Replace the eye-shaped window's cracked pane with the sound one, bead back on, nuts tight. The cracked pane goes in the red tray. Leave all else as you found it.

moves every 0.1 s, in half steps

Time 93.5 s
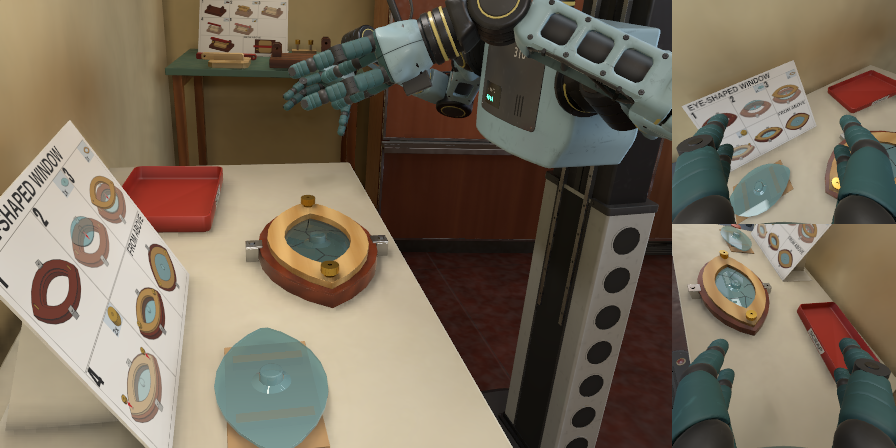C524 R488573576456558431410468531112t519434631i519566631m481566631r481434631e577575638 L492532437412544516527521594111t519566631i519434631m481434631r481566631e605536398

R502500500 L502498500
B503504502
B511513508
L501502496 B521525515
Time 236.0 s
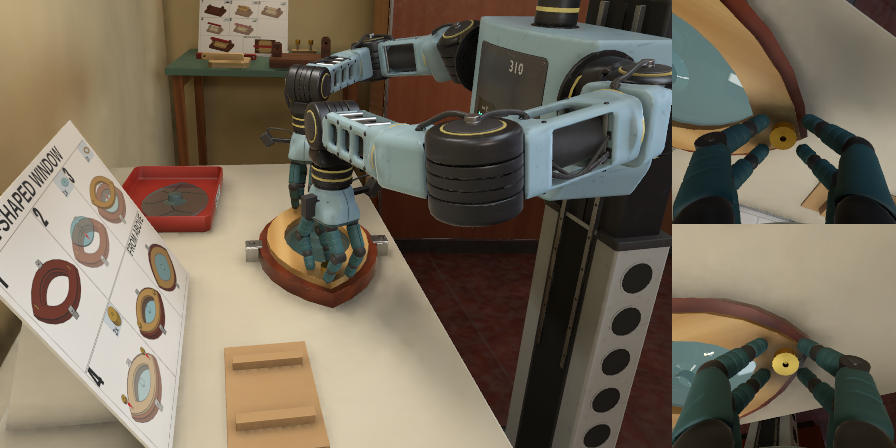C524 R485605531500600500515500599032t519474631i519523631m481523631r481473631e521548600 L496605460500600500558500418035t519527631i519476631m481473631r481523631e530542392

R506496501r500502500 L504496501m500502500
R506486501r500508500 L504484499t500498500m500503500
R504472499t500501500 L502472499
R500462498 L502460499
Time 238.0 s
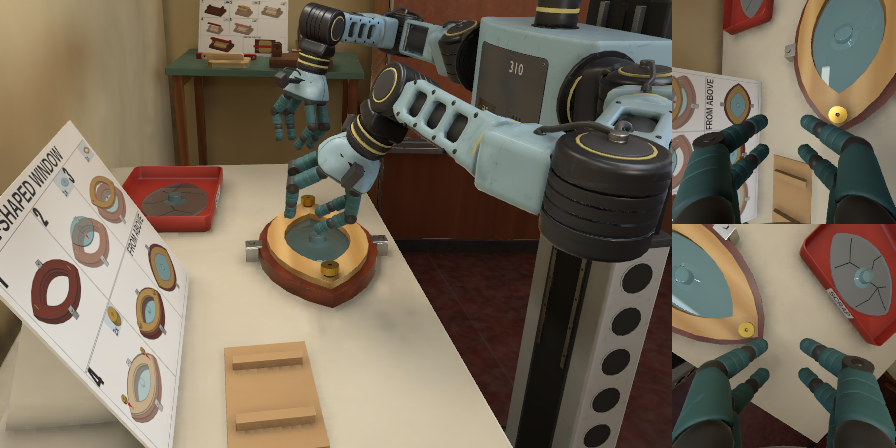C524 R479579545478597495423486563032t519476631i519524631m481524631r481475631e536535609 L487579453445580525584552517033t519525631i519475631m481475631r481524631e552540371

hold
hold
hold
hold
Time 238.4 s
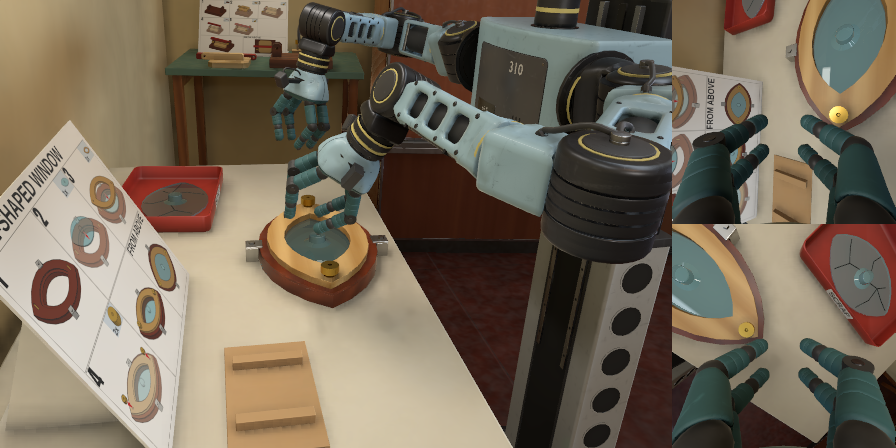C524 R479579545478597495423486562032t519476631i519524631m481524631r481475631e536535609 L487579453445580525584552517033t519525631i519475631m481475631r481524631e552540371

hold
hold
hold
hold
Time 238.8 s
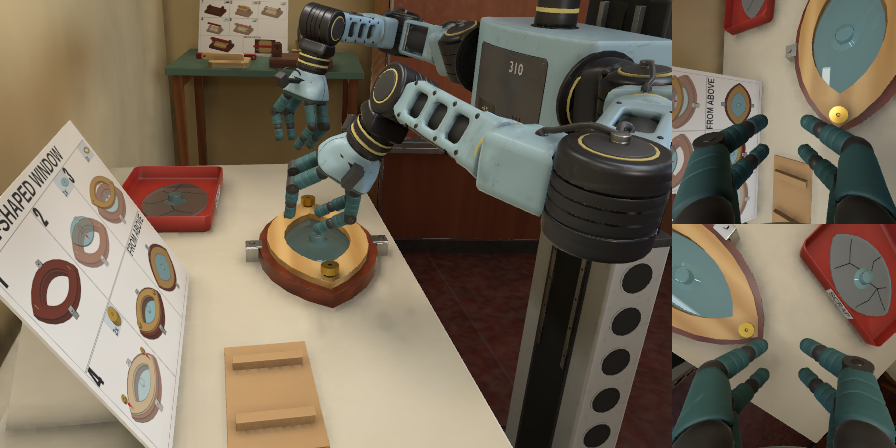C524 R479579545478597495423486562032t519476631i519524631m481524631r481475631e536536609 L487579453445580525584552517033t519525631i519475631m481475631r481524631e552540371

done
